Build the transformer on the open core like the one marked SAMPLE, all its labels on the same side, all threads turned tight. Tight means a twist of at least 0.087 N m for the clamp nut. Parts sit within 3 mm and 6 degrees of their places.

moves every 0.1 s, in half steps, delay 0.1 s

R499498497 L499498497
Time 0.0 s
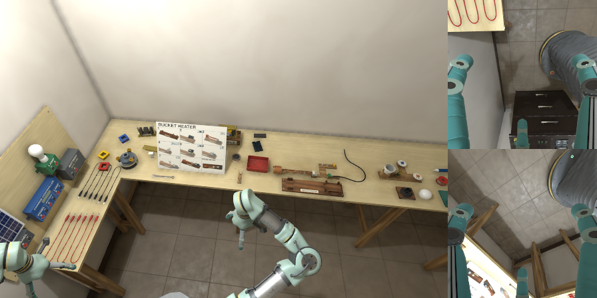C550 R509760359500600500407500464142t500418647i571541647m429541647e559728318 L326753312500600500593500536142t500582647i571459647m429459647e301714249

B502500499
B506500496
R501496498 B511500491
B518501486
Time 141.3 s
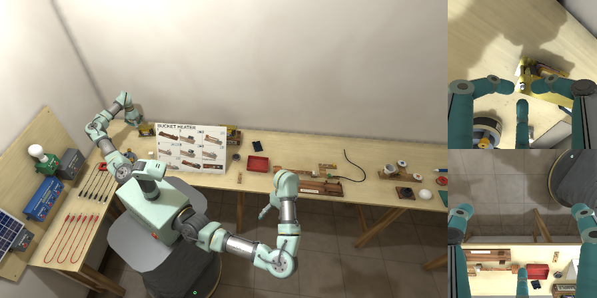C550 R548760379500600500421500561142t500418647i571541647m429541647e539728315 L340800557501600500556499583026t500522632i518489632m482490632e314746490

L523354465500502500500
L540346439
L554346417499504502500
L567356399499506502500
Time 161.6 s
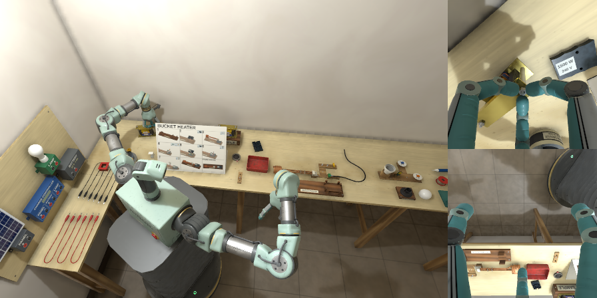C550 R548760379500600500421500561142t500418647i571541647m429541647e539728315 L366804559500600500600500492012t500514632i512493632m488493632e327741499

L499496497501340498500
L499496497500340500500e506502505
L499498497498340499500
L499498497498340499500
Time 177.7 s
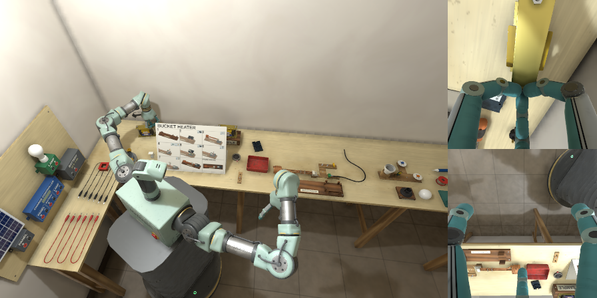C550 R548760379500600500421500561142t500418647i571541647m429541647e539728315 L366804559500600501442500582004t500510633i509495633m492495633e326745499

L499498497499660502500
L499498497502660501500t500493496i491505493m509506493
L499498497502660501500
L499498497502658501500e504490502
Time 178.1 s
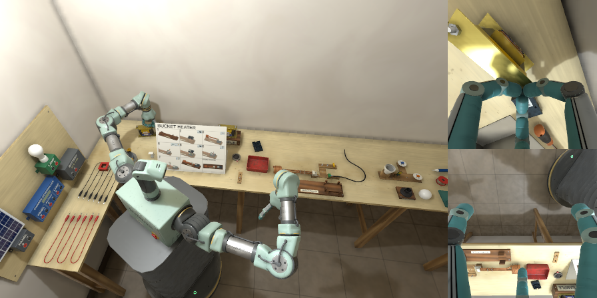C550 R548760379500600500421500561142t500418647i571541647m429541647e539728315 L366804558500600500525500597004t500510633i509495633m492495633e327744499

L498498499502658501500
L498498499502658501500
L500498500500658500500
L501498498500658500500
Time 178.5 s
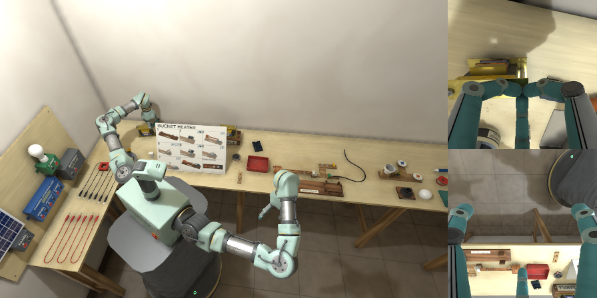C550 R548760379500600500421500561142t500418647i571541647m429541647e539728315 L366804558500600501590499544004t500510633i509495633m492495633e327742499

L501498498499658502500
L501498498502660501500e507486503
L499498497502660501500
L499498497502660501500
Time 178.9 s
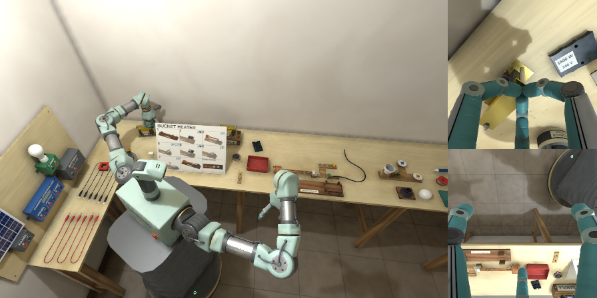C550 R548760379500600500421500561142t500418647i571541647m429541647e539728315 L366804558500600500592500460004t500510633i509495633m492495633e327741499

L499498497500658500500
L501498498500650500500
L501498498500610500500
L501498498500564500500
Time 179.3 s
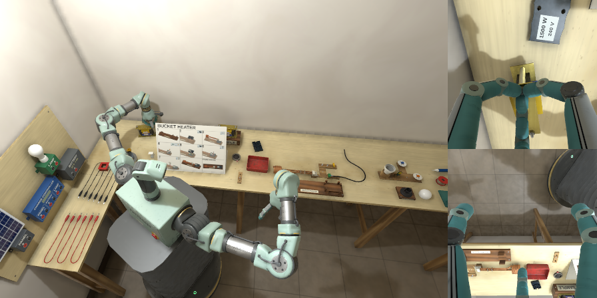C550 R548760379500600500421500561142t500418647i571541647m429541647e539728315 L366804558501600500531500405004t500510633i509495633m492495633e327740499

hold
hold
hold
hold
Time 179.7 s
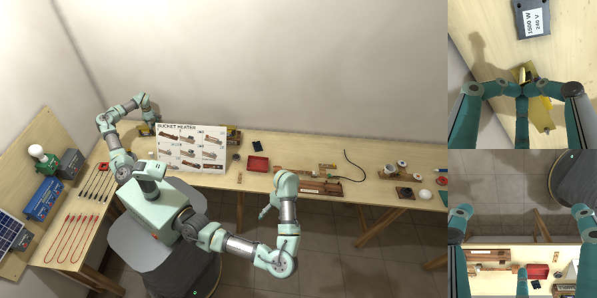C550 R548760379500600500421500561142t500418647i571541647m429541647e539728315 L366804558500600500513500401004t500510633i509495633m492495633e327739499

Lt500497498i495503497m505504497
L501498498502490501500t500501500i499500500m501500500
L501498498500450500500t500502500i501499500m499499500
L499498497500406500500t500503500i503498500m497498500
L499500497500368500500t500504500i504498500m497498500
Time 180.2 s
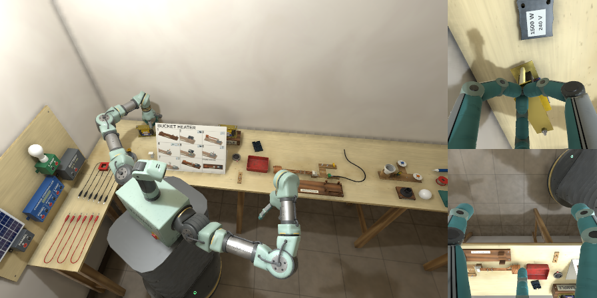C550 R548760379500600500421500561142t500418647i571541647m429541647e539728315 L366804559500600500524500403006t500511633i509495633m491494633e327739499

L498498499500352500500m497499500
L499498497501348498500
L499496497501348498500
L497498496501348498500e500500500
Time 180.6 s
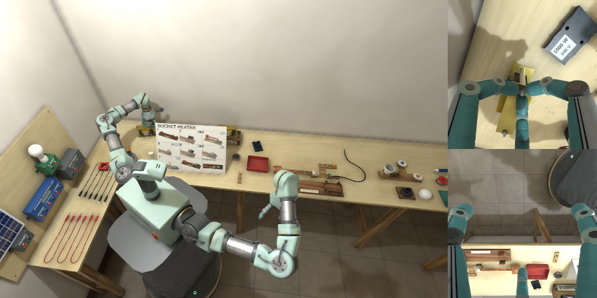C550 R548760379500600500421500561142t500418647i571541647m429541647e539728315 L366805559500600500586500448013t500514633i512493633m488492633e327741499

L498496499500348500500
L499498497500346500500
L500496500500354500500
L501498498500394500500
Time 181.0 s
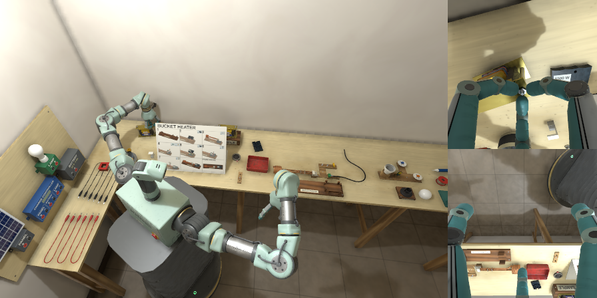C550 R548760379500600500421500561142t500418647i571541647m429541647e539728315 L366805558500600500596500528013t500515633i513493633m487492633e327741499

L499498497501438498500
L499498497
hold
L499496497500500500500
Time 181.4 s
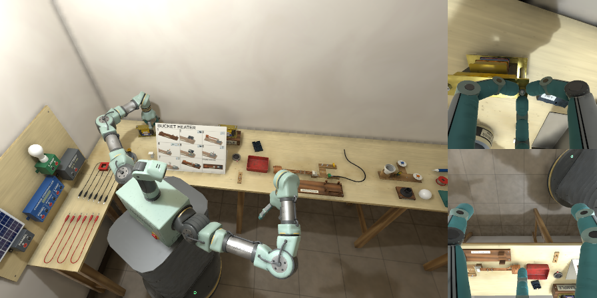C550 R548760379500600500421500561142t500418647i571541647m429541647e539728315 L366805558500600501579499561013t500515633i513493633m487492633e327742499

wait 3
L498498499500504500500t500494500i495503500m505503500
L498498499500514500500
L498498499500550500500
L499498497500590500500t500500499m503502499
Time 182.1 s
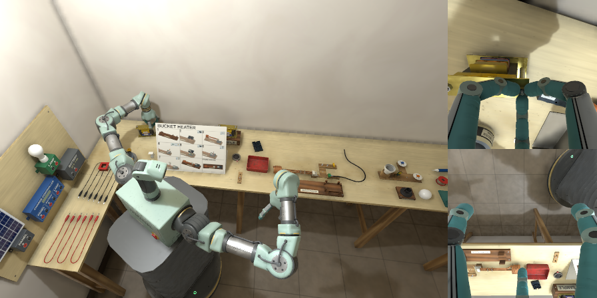C550 R548760379500600500421500561142t500418647i571541647m429541647e539728315 L366805559500600501580499560006t500511633i510494633m490494633e327742499

L499498497500624500500t500497498i496502497m504503497
L499500497500638500500t500496497i495503495m506503495
L499498497502642501500i495503496m505502496
L498500499502644501500
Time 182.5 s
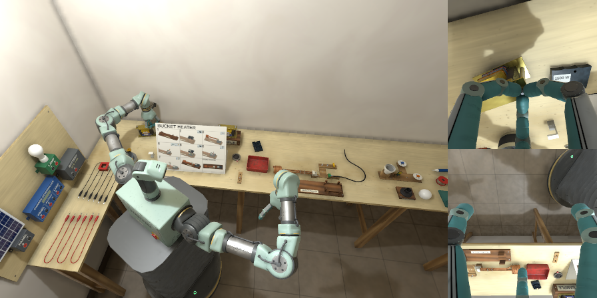C550 R548760379500600500421500561142t500418647i571541647m429541647e539728315 L366804558501600500600499508005t500510633i509495633m491495633e327742499

L498498499502644501500t500497498
L498498499502644501500
L500498500500644500500t500496497i494504495m505503496
L500498500500636500500i493504495m506504495e506488501
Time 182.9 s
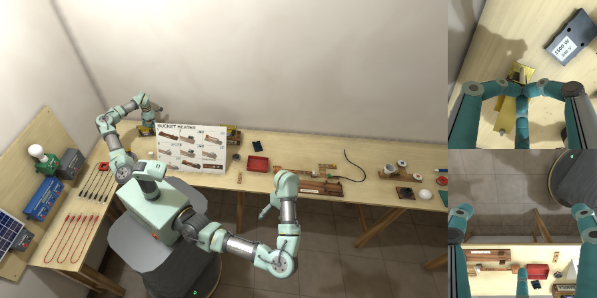C550 R548760379500600500421500561142t500418647i571541647m429541647e539728315 L366805558500600501577500436004t500510632i509495633m492495633e327741499

L501498498499600502500
L501498498502558501500t500494497i492505494m507505495
Lt500494496i491505493m508505494
L499498497500506500500
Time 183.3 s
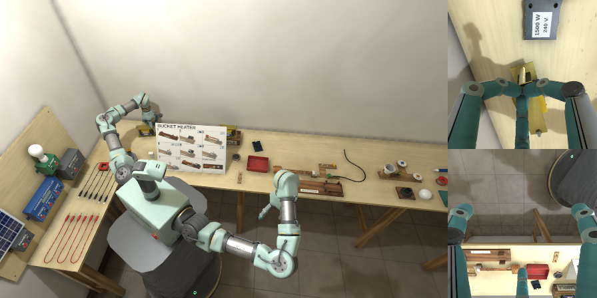C550 R548760379500600500421500561142t500418647i571541647m429541647e539728315 L366805559500600500526500403004t500510632i509495633m492495633e327739499

hold
hold
hold
Lt500497498i495503497m504503497
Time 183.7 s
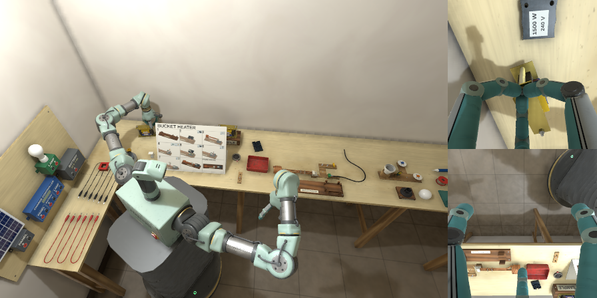C550 R548760379500600500421500561142t500418647i571541647m429541647e539728315 L366805558500600500523500403004t500510632i509495633m492495633e327739499

L501498498500490500500t500501500i499500500m501500500
L501498498500450500500t500502500i501499500m499499500
L501498498500402500500t500503500i503498500m497498500
L499498497501364498500t500503500i504498500m497498500
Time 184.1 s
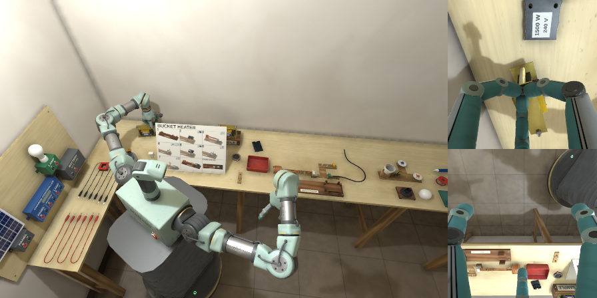C550 R548760379500600500421500561142t500418647i571541647m429541647e539728315 L366805558500600500534500406006t500511632i509495633m491494633e327739499

L498498499501348498500
L496498498501342498500
L499498497500340500500t500501500m498500500
L499498497498340499500m499500500
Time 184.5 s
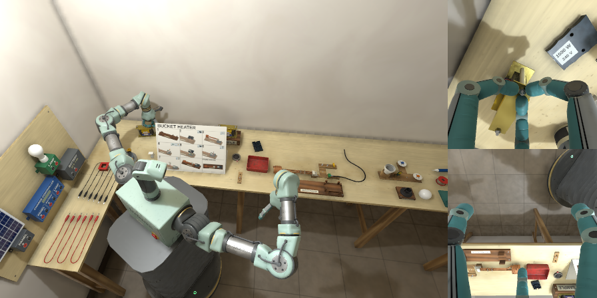C550 R548760379500600500421500561142t500418647i571541647m429541647e539728315 L366805559500600501592500460012t500514632i513493633m488492633e327741499

L501496498500340500500e505500503
L499496497501340498500
L499496497500340500500
L499498497501340498500
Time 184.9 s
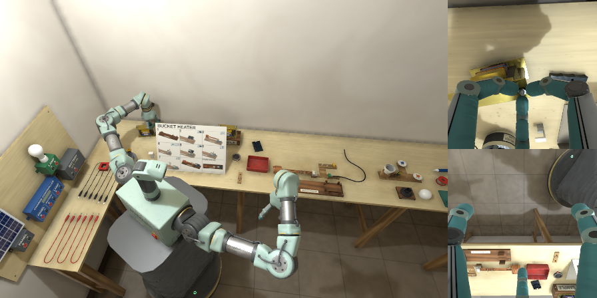C550 R548760379500600500421500561142t500418647i571541647m429541647e539728315 L366805559500600501589500545013t500514632i513493633m488492633e327742499

L499498497498340499500
L498498499500340500500
L498498499498340499500
L498498499500340500500
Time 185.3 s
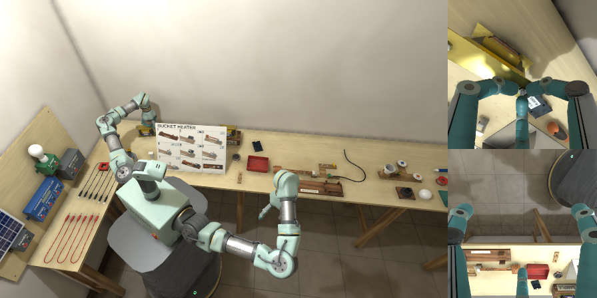C550 R548760379500600500421500561142t500418647i571541647m429541647e539728315 L366805558500600500523500597013t500514632i513493633m488492633e327743499

L499498497501340498500
L501496498501342498500
L499496497501342498500e503504504
L499496497498340499500
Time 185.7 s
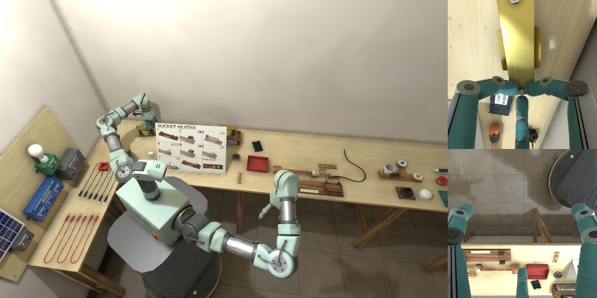C550 R548760379500600500421500561142t500418647i571541647m429541647e539728315 L366805559500600501441500581013t500514632i513493633m488492633e326745499

L499498497498340499500
L499498497498340499500
L500498500500340500500
L498498499500340500500
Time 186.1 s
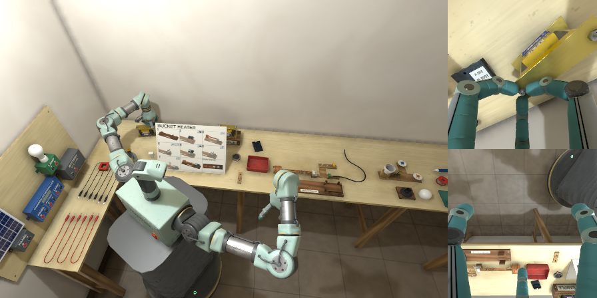C550 R548760379500600500421500561142t500418647i571541647m429541647e539728315 L366805558500600500400500507013t500514632i513493633m488492633e326746499

L499498497500348500500
L499498497501388498500
hold
hold
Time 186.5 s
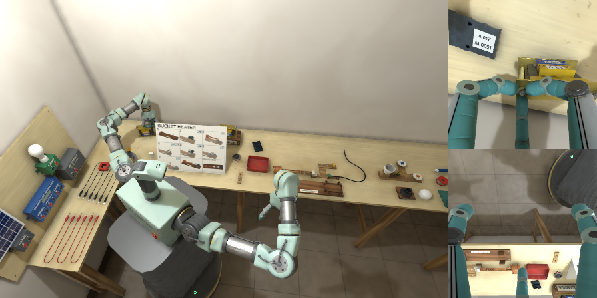C550 R548760379500600500421500561142t500418647i571541647m429541647e539728315 L366805558500600500423501436013t500514632i513493633m488492633e326748499

L499496497500494500500
L501496498
hold
Lt500495501i495502500m505503500
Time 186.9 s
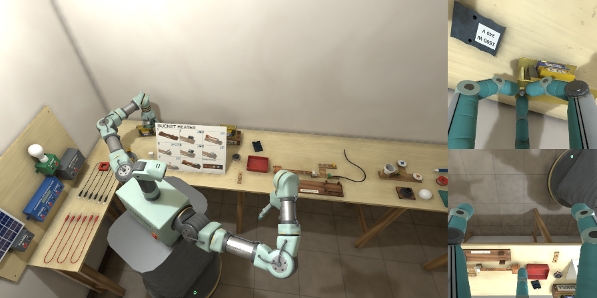C550 R548760379500600500421500561142t500418647i571541647m429541647e539728315 L366805558500600501427501431013t500514632i513493633m488492633e326748499

hold
Lt500495500i495502500
Lt500500499i495503499m501501499
Lt500499499i499501499m502502498
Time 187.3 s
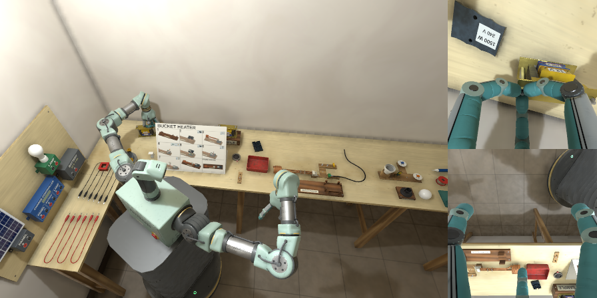C550 R548760379500600500421500561142t500418647i571541647m429541647e539728315 L366804558500600501427501431005t500510633i509495633m491494634e326748499

Lt500496497i495503496m506504495
L498500499500524500500
L498500499500566500500i496502497e505492503
L498500499500606500500i495503496
L498500499502630501500t500495497m507504495
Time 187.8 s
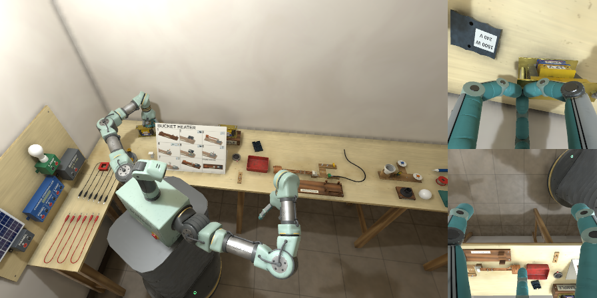C550 R548760379500600500421500561142t500418647i571541647m429541647e539728315 L366805558500600500416501445004t500510633i508495633m491495633e326747499

L500500500502636501500t500494497i494504495m508505495
L500500500502634501500i493504494m508505494
L500500500499628502500t500493496i492505494m509506494
L500500500499624502500i491505493m510506493
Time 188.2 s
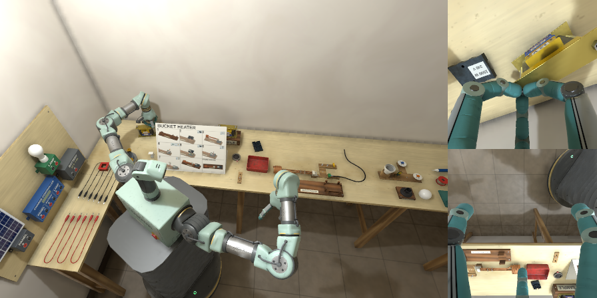C550 R548760379500600500421500561142t500418647i571541647m429541647e539728315 L366805558500600501401500514004t500510633i508495633m491495633e326746499

L500500500500618500500
L500500500500614500500t500492495i490506492m511507492
L500500500500608500500e504488500
L500500500502602501500t500491494i489507490m512508490
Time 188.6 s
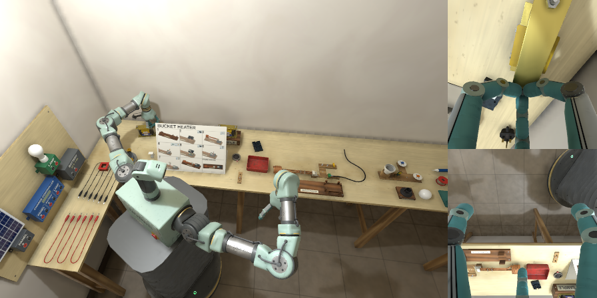C550 R548760379500600500421500561142t500418647i571541647m429541647e539728315 L366805558500600500430500571004t500510633i508495633m491495633e327745499

L500500500502596501500
L500500500500592500500t500490493i487507489m513508489
L500500500500586500500t500489493m514509489
L500500500500582500500i486508488m515509488
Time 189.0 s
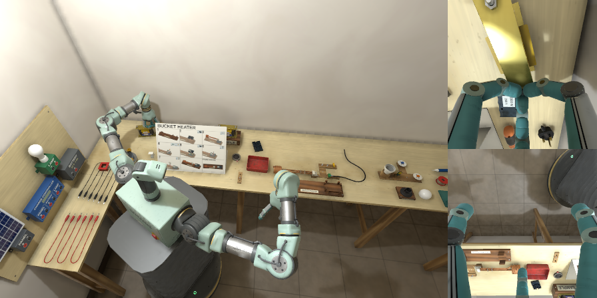C550 R548760379500600500421500561142t500418647i571541647m429541647e539728315 L366805558500600500475500597004t500510633i508495633m491495633e327744499

L501500498500576500500t500488492i485509487m515510487
L501500498500570500500i485509486m516510486
L501500498500556500500t500488491i484510485m517511485
L501500498500536500500
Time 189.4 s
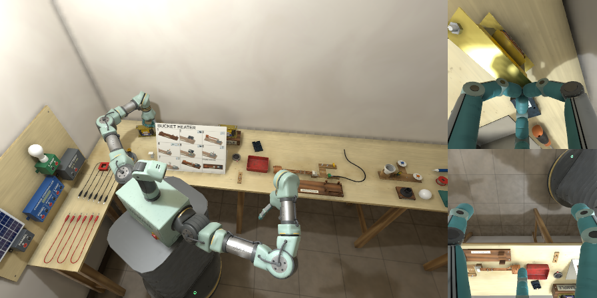C550 R548760379500600500421500561142t500418647i571541647m429541647e539728315 L366805559500600500516500599004t500510633i508495633m491494633e327743499

Lt500487490i483510484m518511484
hold
Lt500486489i482511482m519512482
hold
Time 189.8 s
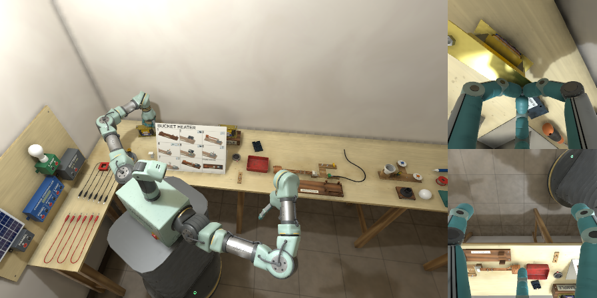C550 R548760379500600500421500561142t500418647i571541647m429541647e539728315 L366805559500600500527500596004t500510633i508495633m491494633e327743499

L501500498500502500500t500485488i481512481m520513481
L501500498500518500500
L501500498500532500500t500484487i480512479m521513479
L501500498500532500500
Lt500483487i479513478m522514478
Lt500483486i478513477m523514477
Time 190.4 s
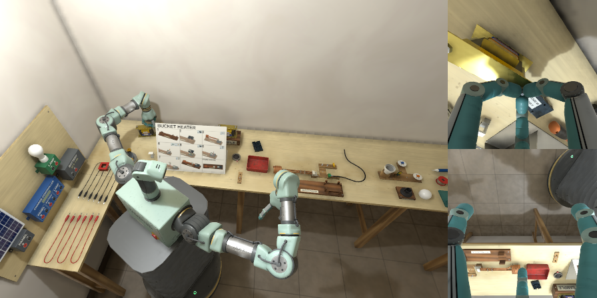C550 R548760379500600500421500561142t500418647i571541647m429541647e539728315 L366805559500600500538500592004t500510633i508495633m491494633e327743499

hold
hold
L501500498500518500500
L501500498500532500500
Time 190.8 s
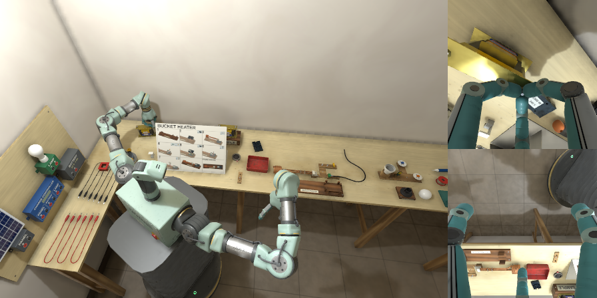C550 R548760379500600500421500561142t500418647i571541647m429541647e539728315 L366805559500600500542500591004t500510633i508495633m491494633e327743499

L501500498500534500500
hold
hold
hold
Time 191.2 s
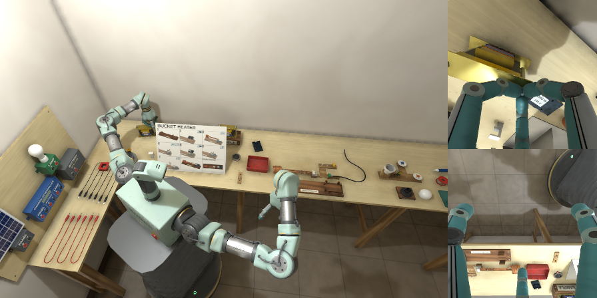C550 R548760379500600500421500561142t500418647i571541647m429541647e539728315 L366805559500600500555500584004t500510633i508495633m491494633e327743499

hold
L501500498500512500500
L501500498500522500500
L501500498500522500500
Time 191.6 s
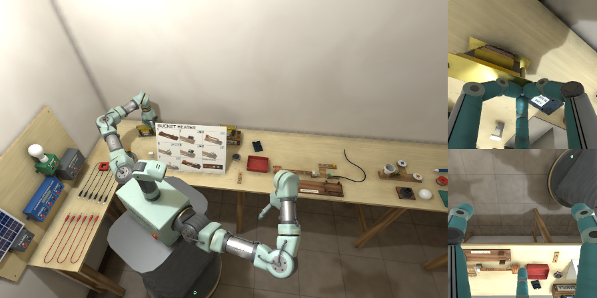C550 R548760379500600500421500561142t500418647i571541647m429541647e539728315 L366805559500600500557500582004t500510633i508495633m491494633e327743499

hold
hold
hold
hold
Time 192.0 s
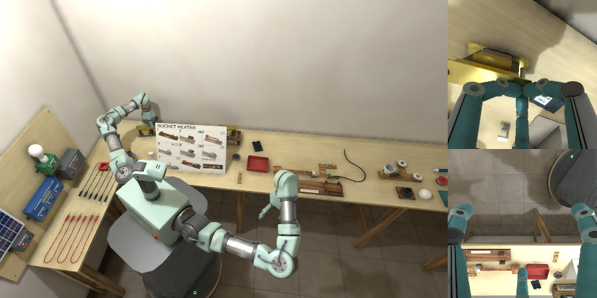C550 R548760379500600500421500561142t500418647i571541647m429541647e539728315 L366805559500600500563500577004t500510633i508495633m491494633e327743499

Lt500491494i487508490m513508490
Lt500501500i499500500m501500500
Lt500502500i501499500m499499500
L501500498t500503500i503498500m497498500
Lt500504500i504498500m496498500
Lt500505500i506497500m495497500
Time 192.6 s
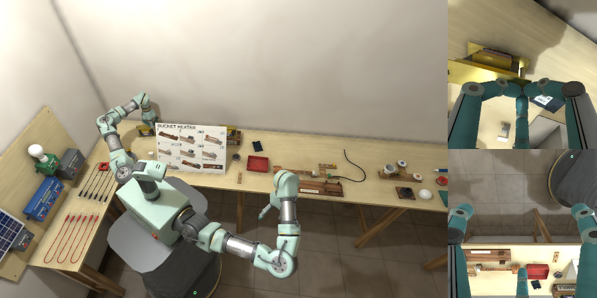C550 R548760379500600500421500561142t500418647i571541647m429541647e539728315 L366805559500600500564500577007t500512633i509494632m490494633e327743499

Li504498500
Lm498499500
Li501500500
hold
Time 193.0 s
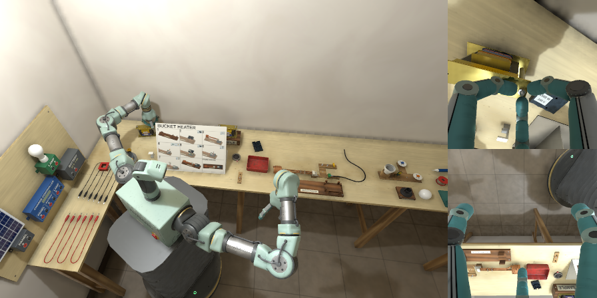C550 R548760379500600500421500561142t500418647i571541647m429541647e539728315 L366805559500600500564500577017t500516633i514491633m486491633e327743499

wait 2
L499482497t500508500i507496500m493496500
L499466497t500516501i514492501m486492501
L495442496t500518505i518490507m482490507
L489426490t500514506
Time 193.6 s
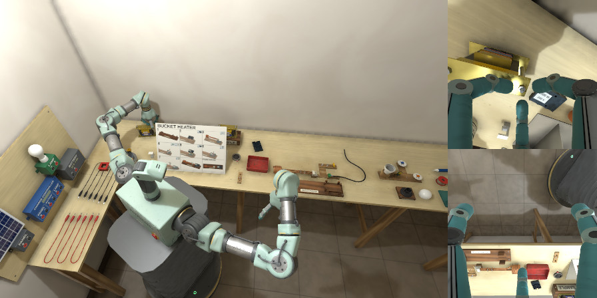C550 R548760379500600500421500561142t500418647i571541647m429541647e539729315 L366802559500600500564500577036t500527633i522487633m478487634e327742499

L470412479
L452408466
L431412454
L420422445t500501501
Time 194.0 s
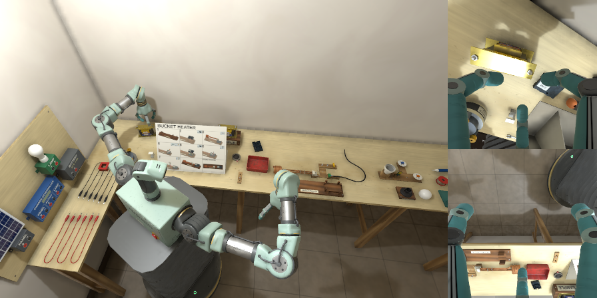C550 R548760379500600500421500561142t500418647i571541647m429541647e539728315 L361789556500600500564500577059t500537639i533481639m467481640e324739497

L419434446500500500500t500500499
L428446451t500500499
L443456462t500501500
L457468469t500501501
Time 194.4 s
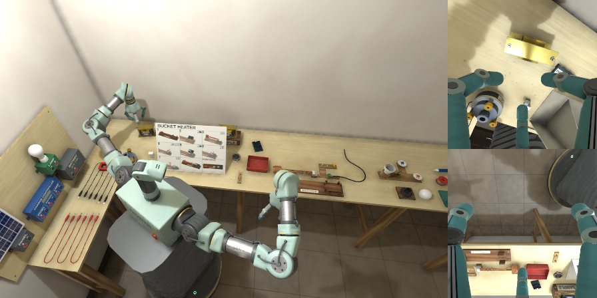C550 R548760379500600500421500561142t500418647i571541647m429541647e539729315 L349779548501600501564499577059t500537639i533481640m467481640e315740490

L472478480
hold
hold
hold
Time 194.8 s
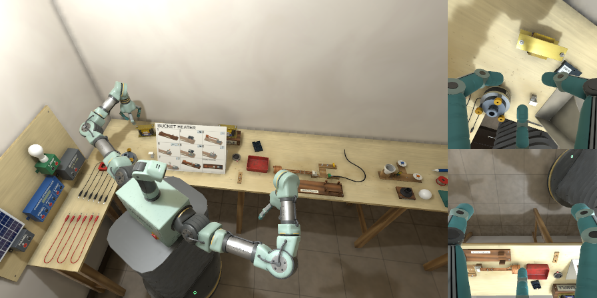C550 R548760379500600500421500561142t500418647i571541647m429541647e539728315 L344776545500600500564499577060t500538640i533481640m467481640e311741487

L499496497
hold
hold
hold
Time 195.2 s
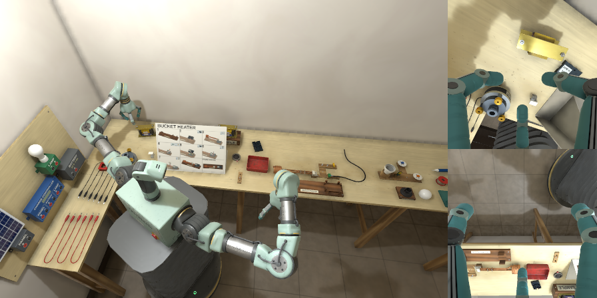C550 R548760379500600500421500561142t500418647i571541647m429541647e539728315 L344776545500600500564500577060t500538640i533481640m467481640e311741487

hold
hold
hold
hold
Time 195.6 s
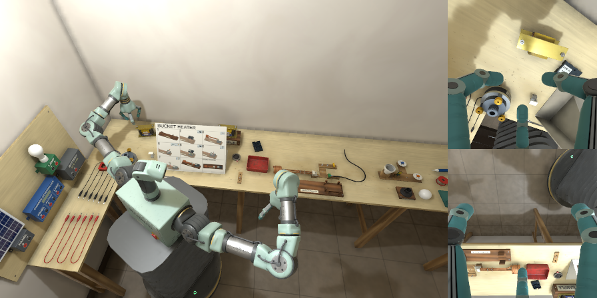C550 R548760379500600500421500561142t500418647i571541647m429541647e539728315 L344776545500600500564500577060t500538640i533481640m467481640e311741487

done
